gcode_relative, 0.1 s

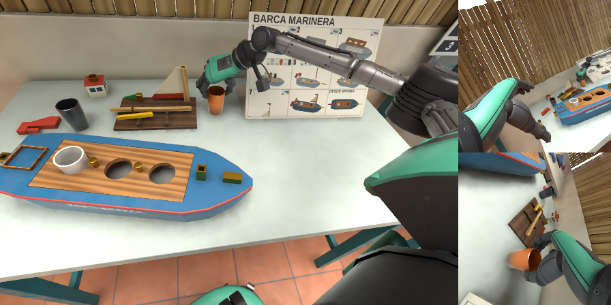R 615 -325 77, 38 -16 -91, 37 93 -1, 45, tips 15 15 124, 24 76 125, 6 76 125, -10 41 63, -21 40 56. L 368 410 341, 31 -59 -74, -65 43 -62, 96, tips 15 12 123, 21 -106 124, 4 -106 125, -13 -107 122, -28 -104 102. Base. Head -32 43. Camera 136 -44 463, 51 -38 -77, -52 -85 8

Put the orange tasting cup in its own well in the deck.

T1 G91 G1 X0.0 Y0.0 Z7.6 A0.0 B0.0 C0.0 S30.6
T1 M100 (little) -0.3 -0.2 -1.6
